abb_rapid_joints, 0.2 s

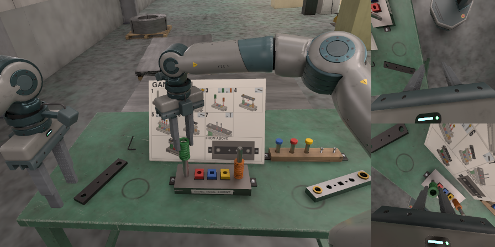R joints 122 0 -111 67 -53 85 45, 637 75 1024, 0 0 -100, 25 -97 0, 33. L joints 144 58 -119 107 -59 100 -65, 486 379 1088, 0 0 -100, -94 34 0, 57. Torso joints 562. Base. Camera 45 193 1485, 82 -18 -54, -26 -96 -7
T_ROB_R: MoveAbsJ [122.0,-0.3,-111.5,67.3,-52.5,84.8,45.4], vmax, fine, tool0;
T_ROB_R: g_MoveTo 33.3;
T_ROB_L: MoveAbsJ [144.5,58.0,-118.9,107.4,-59.3,100.4,-64.8], vmax, fine, tool0;
T_ROB_L: g_MoveTo 57.3;
Set_torso [561.6];
Set_base [0.0,0.0,0.0];

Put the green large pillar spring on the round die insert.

T_ROB_R: MoveAbsJ [119.7,0.2,-112.8,70.9,-54.5,81.1,47.3], vmax, fine, tool0;
T_ROB_R: g_MoveTo 0.3;
Set_base [0.1,-0.1,0.0];
